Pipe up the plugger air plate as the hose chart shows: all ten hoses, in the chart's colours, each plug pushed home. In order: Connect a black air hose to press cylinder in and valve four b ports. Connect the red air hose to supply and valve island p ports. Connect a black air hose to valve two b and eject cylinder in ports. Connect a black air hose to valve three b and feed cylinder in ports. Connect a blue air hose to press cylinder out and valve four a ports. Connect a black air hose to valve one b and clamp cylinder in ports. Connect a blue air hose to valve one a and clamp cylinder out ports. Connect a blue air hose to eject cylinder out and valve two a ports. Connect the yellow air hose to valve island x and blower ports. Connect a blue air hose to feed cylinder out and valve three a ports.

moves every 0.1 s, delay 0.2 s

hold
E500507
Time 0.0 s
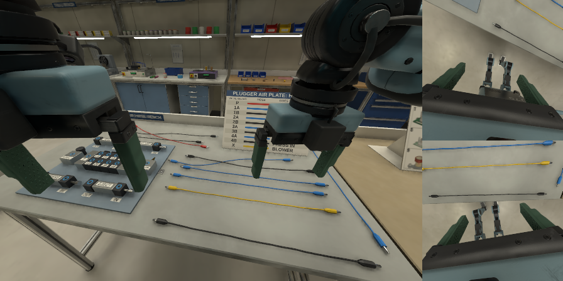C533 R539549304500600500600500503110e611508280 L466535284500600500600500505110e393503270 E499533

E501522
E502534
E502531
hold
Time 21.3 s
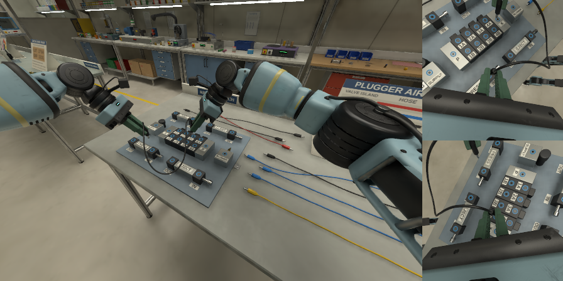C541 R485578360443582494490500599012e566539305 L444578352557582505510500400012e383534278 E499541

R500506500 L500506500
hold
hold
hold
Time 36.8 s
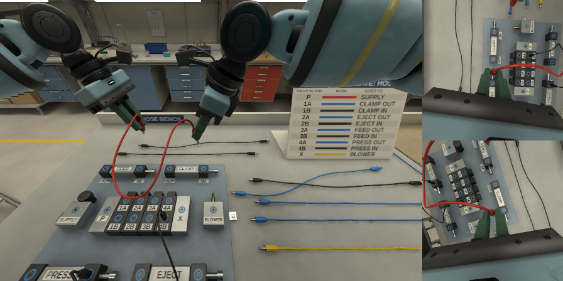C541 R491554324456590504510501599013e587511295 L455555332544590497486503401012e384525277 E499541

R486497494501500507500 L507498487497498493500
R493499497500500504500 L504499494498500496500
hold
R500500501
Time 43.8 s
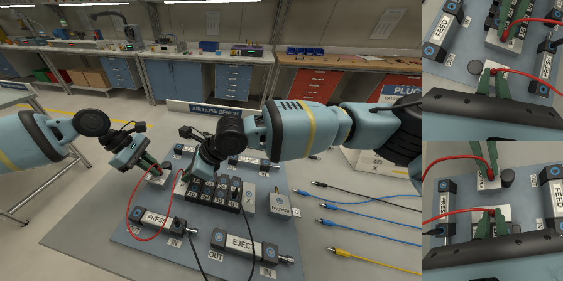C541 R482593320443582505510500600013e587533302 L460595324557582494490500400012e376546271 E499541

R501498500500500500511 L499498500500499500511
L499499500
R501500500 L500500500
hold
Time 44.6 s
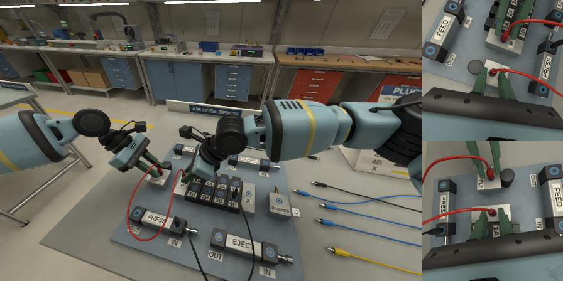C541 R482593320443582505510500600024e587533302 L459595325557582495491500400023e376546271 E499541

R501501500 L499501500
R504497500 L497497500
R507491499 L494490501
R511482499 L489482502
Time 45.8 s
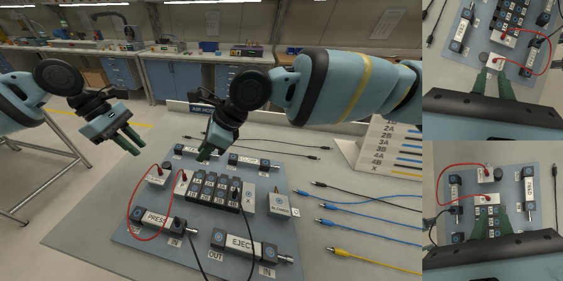C541 R495569323456590505508499600024e593520297 L449570328544590496491500400023e378533271 E499541

R537488523499498483500e491488498 L487488518501499517500
R542497527499498482500e492492499 L485497521501499517500
R545501528500498482500e493495500 L484501522501499518500
R546504528500498481500e492498501 L483503522502498518500
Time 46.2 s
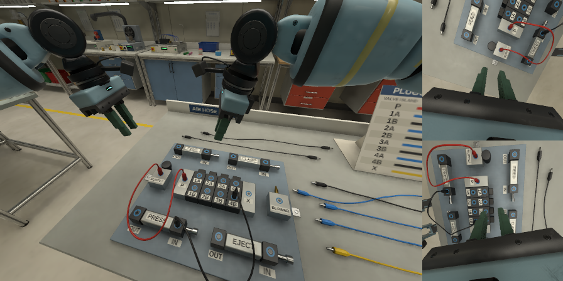C541 R509558331478598503505498600024e589510295 L444560335521598497493499400023e386523277 E499541

R546503529500498481500e490498502 L484502522502499518500
R546502529500498482500e489500504 L484502522502499518500
R546502529500498482500e489500503 L484503523502499519500
R546504529500498481500e486501504 L483503523501498519500
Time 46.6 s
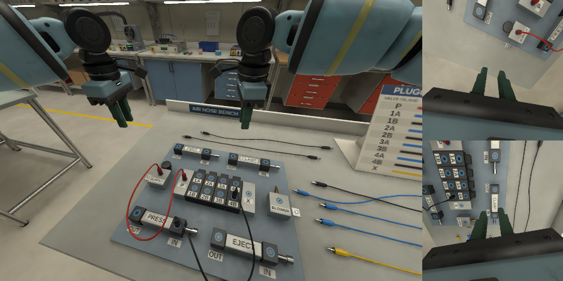C541 R529559344505600502501498600024e586509295 L437560344495600499496499400023e395519283 E499541

R546502529500498481500 L484501522501499518500
R544502528500498482500 L485501521502499517500
R539501526500498484500 L486501519502499515500
R530502519500499488500 L490500514501499512500
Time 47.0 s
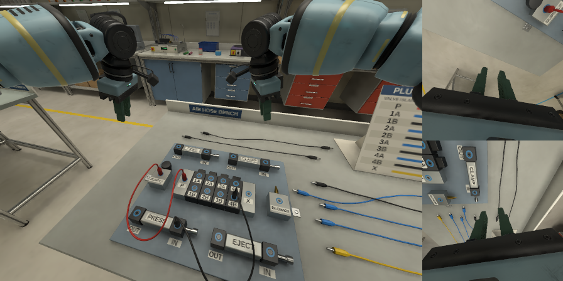C541 R549559356532595501498499600024e581509296 L429560354467595499498498400023e406516289 E499541

R519502513500499491500 L493500509501500508500
R510501507 L497500504501500504500
L499500501
hold
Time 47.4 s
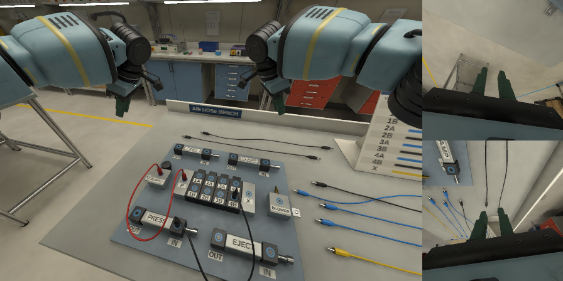C541 R562559365549587501496501600024e576513298 L425560360451587500499500400023e414517292 E499541

hold
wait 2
L500501500
hold
hold
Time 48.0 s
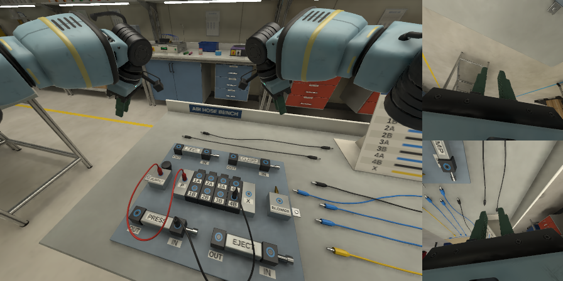C541 R563559365550587502495500600024e576513298 L424560360450587500499500400023e414517292 E499541

hold
B501500495
B503499482
L501500501 B505498464
B507497449
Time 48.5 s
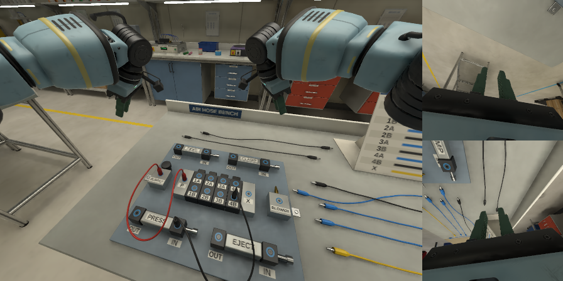C541 R563559365550587502495500600024e576513299 L424561360450587500499500400023e414517292 E499541

B508496442
B508496442
B506497450
B504498465
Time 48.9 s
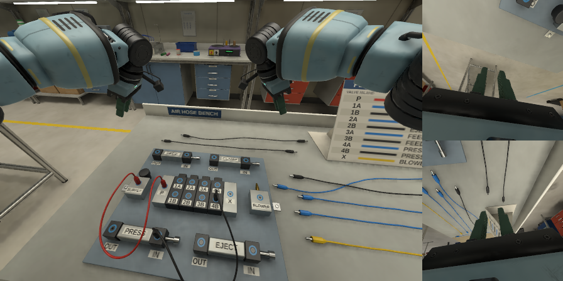C541 R563559365550587502496500600024e576513298 L425561360450587500499500400023e415517292 E499541

B502499483
hold
hold
hold
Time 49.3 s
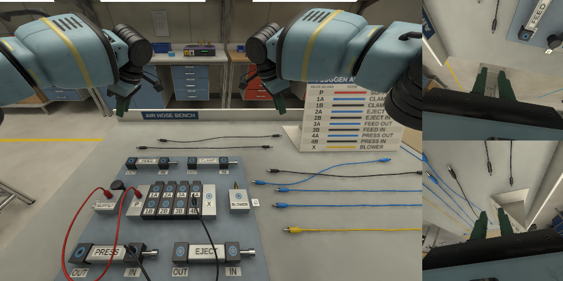C541 R563559365549587502495500600024e576513298 L424560360450587500500500400023e414517292 E499541

hold
hold
R499507501500500498500 L501507501500500502500
R498516501500500494500 L502516502500500506500
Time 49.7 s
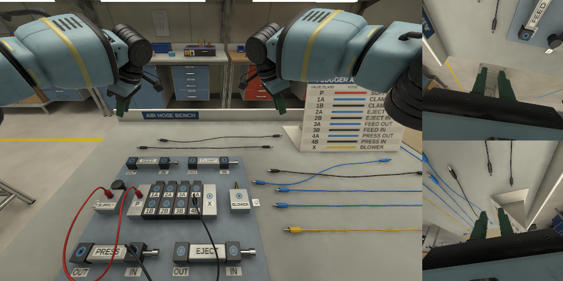C541 R563559365550587502495500600024e576513298 L424561360450587500499500400023e415517292 E499541

R496529502500500490500 L505528504500500510500
R495538503501500487500 L507537505500500513500
R494544504501500485500 L509543506500500515500
R494546504501500484500e470530508 L509545506501500516500
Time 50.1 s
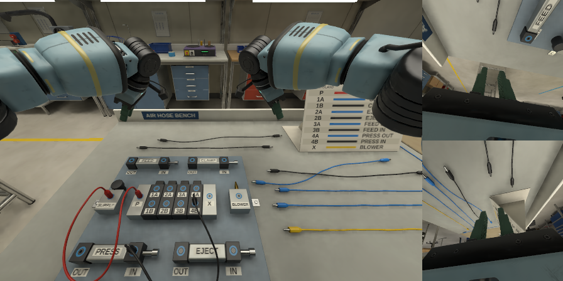C541 R562566366557582502496500600024e573517300 L426567361443582500499500400023e417520295 E499541

R494545504500500484500 L509544505501500516500
R494540503500500485500 L508540505500500514500e533529507
R495531502501500489500 L506530504500500511500e529522504
R497520501501500493500 L504519503501500507500e520517503
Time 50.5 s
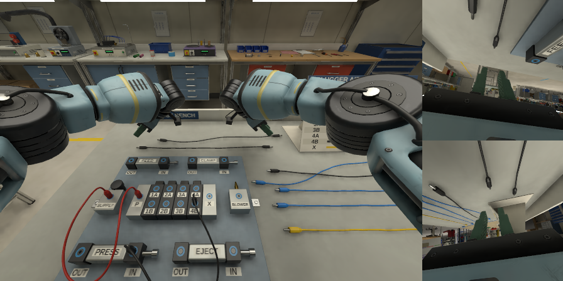C541 R559585367574567503496500600024e560530304 L429586363425567500499500400023e429533300 E499541

R499509500 L502509501
L501503500500500501500
hold
hold
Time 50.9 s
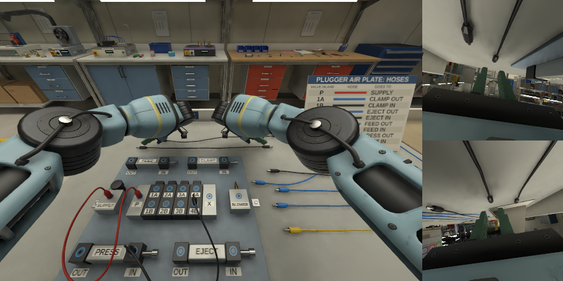C541 R558595368582558503496500600024e552541303 L431596365418558501499500400023e438540301 E499541

hold
hold
L499499500
L499499499
hold
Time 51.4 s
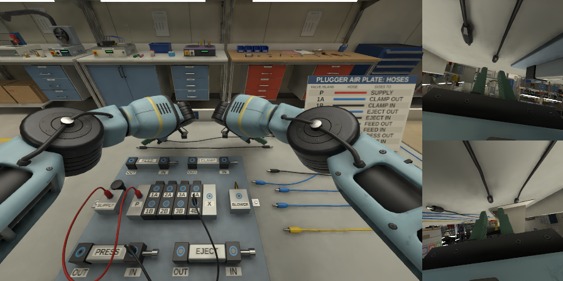C541 R558595368582558504496500600024e552541304 L431596365418557500499500400023e439541301 E499541

hold
hold
R503504500500501500500 L497504500
R506509500500502500500 L494508500500499500500
R510513501500503500500 L490513500500498500500
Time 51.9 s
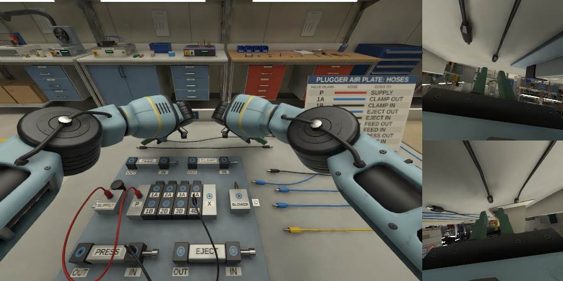C541 R558595368582558503496500600024e552541304 L431595364418557500499500400023e438540301 E499541

R511516501500503500500 L489516500500497500500
R508516500500502500500 L492516500
R504514500 L497514500
R502509500 L499509500
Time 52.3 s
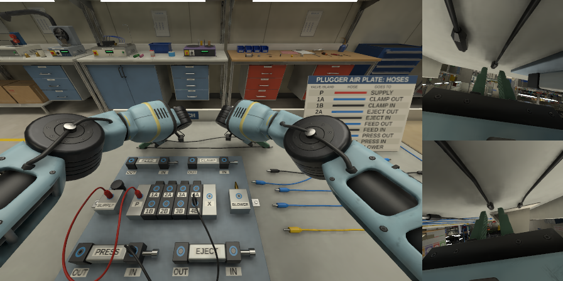C541 R562601368582558500500500600024e553545304 L427601364418557498503500400023e437544301 E499541

R500507500 L500507500
hold
hold
R500505500
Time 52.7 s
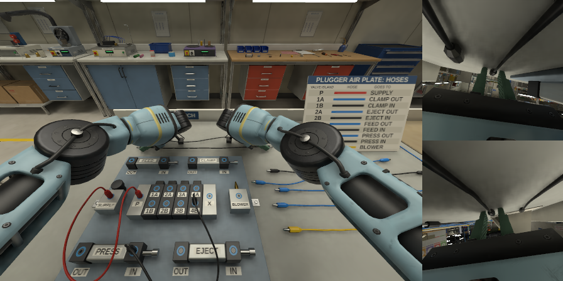C541 R563604368582557500500500600024e552549304 L427605364418557498503500400023e438547301 E499541

R500505500500500500477 L500504501500500499477
hold
hold
L499504502
hold
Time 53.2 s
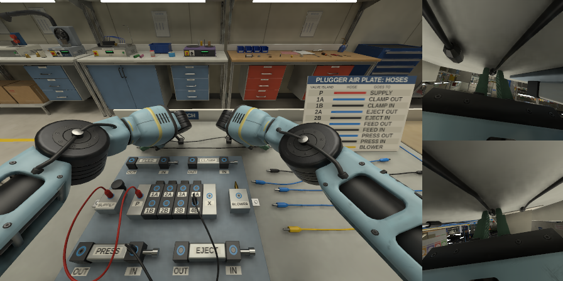C541 R563604368583556500501500600012e551549304 L427605364418557498503500400012e438547302 E499541

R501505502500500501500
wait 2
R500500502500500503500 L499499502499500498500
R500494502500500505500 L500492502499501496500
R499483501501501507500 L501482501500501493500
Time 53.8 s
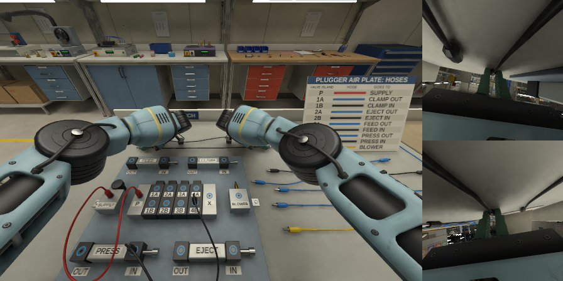C541 R563604368582557499501500600012e551549304 L427605364418557498503500400012e438547302 E499541

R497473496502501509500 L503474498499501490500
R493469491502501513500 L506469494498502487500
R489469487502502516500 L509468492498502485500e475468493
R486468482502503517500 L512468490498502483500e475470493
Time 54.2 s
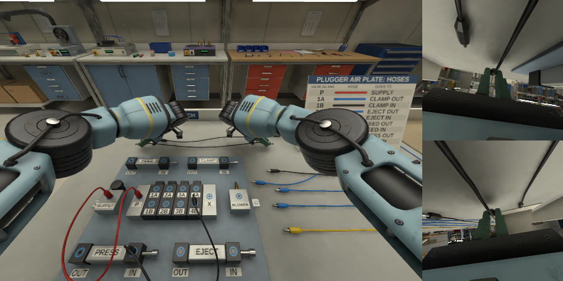C541 R562597367576565500502498600012e559540304 L427598364424565498501499400012e432540301 E499541

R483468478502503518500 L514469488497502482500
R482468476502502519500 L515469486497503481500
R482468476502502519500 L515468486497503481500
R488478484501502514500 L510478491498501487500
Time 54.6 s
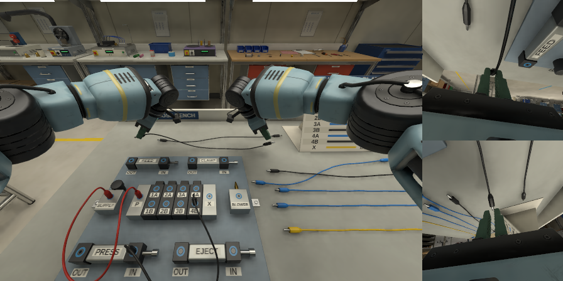C541 R556584360558582500505496600002e574525302 L432584360442582498497496400012e421528297 E499541

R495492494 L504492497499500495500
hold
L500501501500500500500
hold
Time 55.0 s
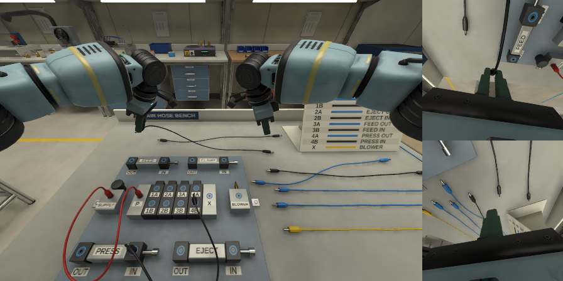C541 R551574353541591501508495600000e584519299 L437575356459591498494495400012e414524295 E499541

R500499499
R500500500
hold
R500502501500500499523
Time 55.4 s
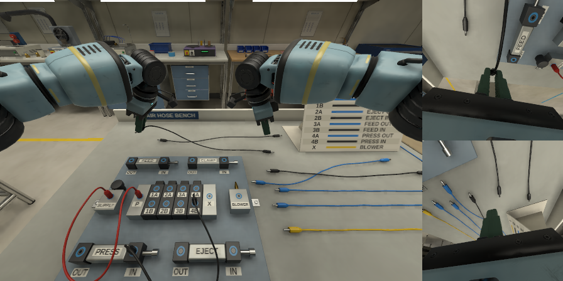C541 R551575353541591501509495600000e584519299 L437575356459591498494495400012e414524294 E499541

R501504502500500497500
R502509503499501494500
R504515505497502490500
R505519508496503487500
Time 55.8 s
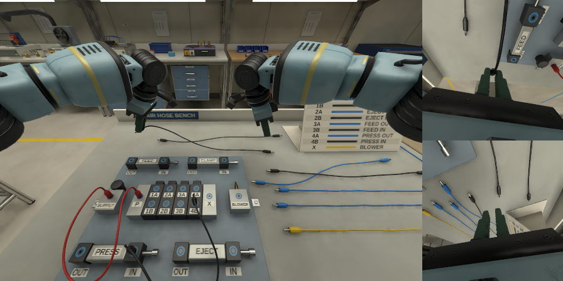C541 R551575354543590501508495600021e583519300 L437575356459591498494495400012e414524294 E499541

R505520509497503485500
R505522509497502484500
R506522509497502483500
R505521509497502484500
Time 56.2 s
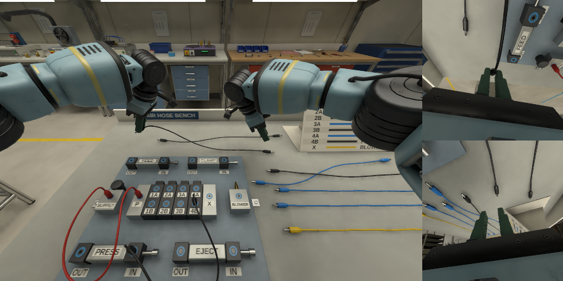C541 R553583357558581495512498599023e572526303 L437575356459591498494495400012e414524294 E499541

R504519508497502486500
R503516507497502488500
R502511505498501491500
R501506503499500495500
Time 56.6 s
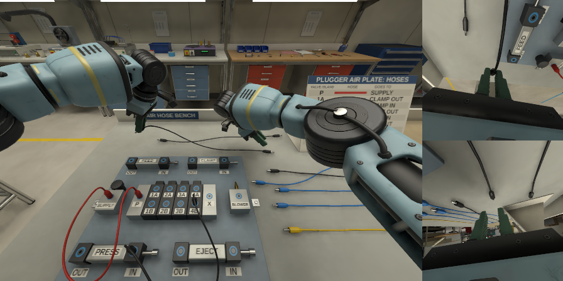C541 R555592360575565489515500599023e555539304 L437575356459591498494495400012e415524294 E499541

R501502501500500497500
hold
hold
hold
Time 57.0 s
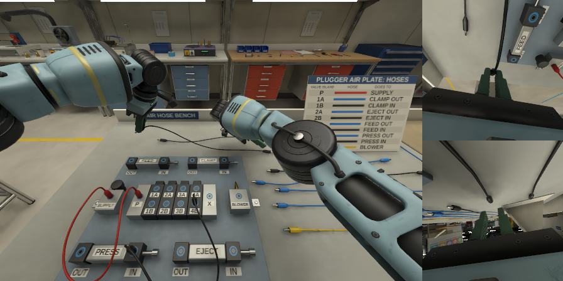C541 R556595362581557486516500599023e546547302 L437575356459591498494495400012e415524294 E499541

R504504499
R507508498
R511512498
R512516497
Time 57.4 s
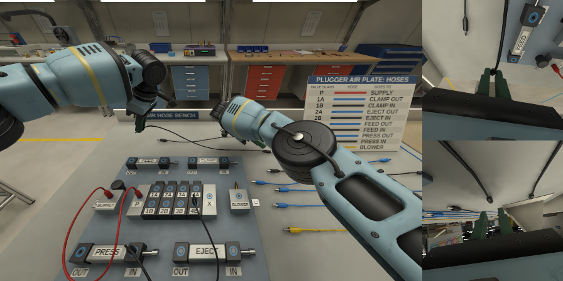C541 R556595362581557487516500599023e547547303 L437575356459591498494495400012e415524294 E499541

R510516498
R505513499
R501510499
R500507500
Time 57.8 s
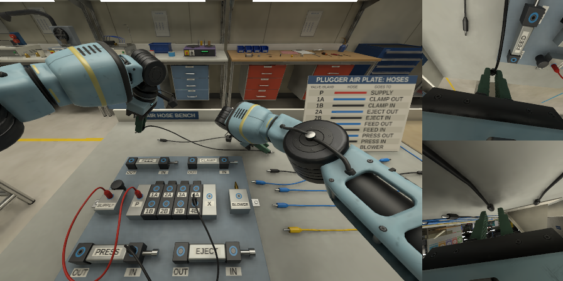C541 R561602361581557487516500599023e553548304 L437575356459591498494495400012e414524294 E499541

R500504500
R500504500500500501500
hold
R500504500500500501477
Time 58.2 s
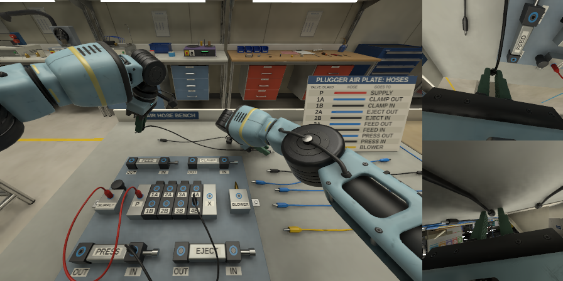C541 R562604361581557487516500599023e552550304 L437575356459591498494495400012e415524295 E499541

hold
hold
hold
hold
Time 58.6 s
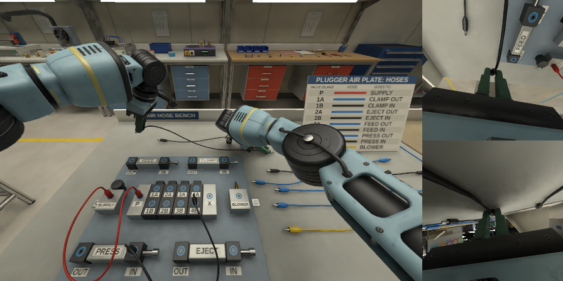C541 R561604361581557487516500599012e553550304 L437575356459591498494495400012e415524295 E499541

hold
R501499501500500502500
R500493501501500504500e509485502
R499482500502500507500e517472503 L501499500
R497474497502500510500 L502498498500500498500
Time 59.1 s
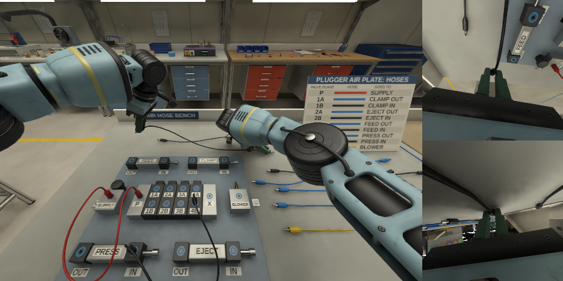C541 R561603360580559487516500599012e553549304 L437575356459591498494495400012e414524294 E499541

R493470493502501513500 L505497495499501495500
R490469489503501515500 L507496492499501493500
R487468484503501517500 L510493490499501490500
R484468480503501518500 L513491488498502488500
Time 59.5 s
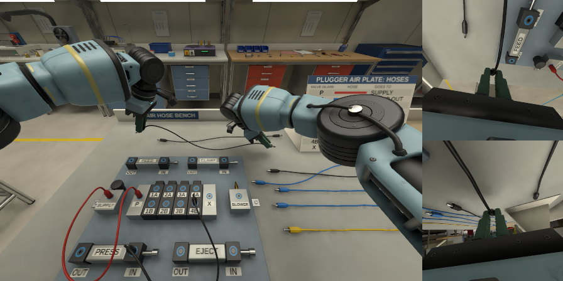C541 R559592359569571489517499599012e563536304 L438574355463593497493494400012e413524294 E499541

R482467479504501518500e531464487 L514491487498502487500
R482467479504501519500e529465485 L514491487498502486500
R482467479503502519500e529474485 L513491487498502486500
R482468479503501519500e529482486 L514491487498502487500
